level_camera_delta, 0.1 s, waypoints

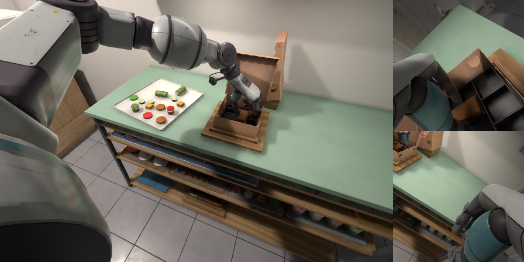R 433 247 7, 0 100 1, 37 -1 93, 22, tips 21 36 153, 30 80 154, 6 79 154. L 204 467 600, 7 99 11, -92 2 40, 23, tips 21 -28 154, 22 -88 155, 9 -54 92. Base. Head 44 44. Camera 539, 0 69 72, 100 0 0

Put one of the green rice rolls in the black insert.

R500500501t500500500m500500500 L493445502500500501501t499500500i500501500m500500500 B499500500 E498496
